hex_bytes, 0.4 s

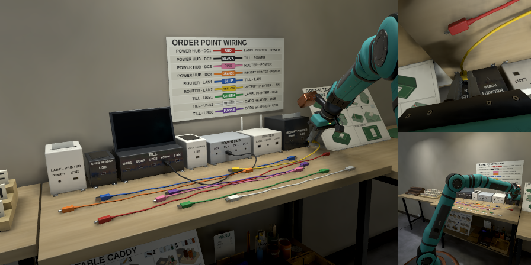R 450 280 1206, -25 82 52, -90 0 -43, 14. Camera 330, -1 19 98, 100 5 0

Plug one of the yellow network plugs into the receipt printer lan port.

7F180C80A800800800FFF
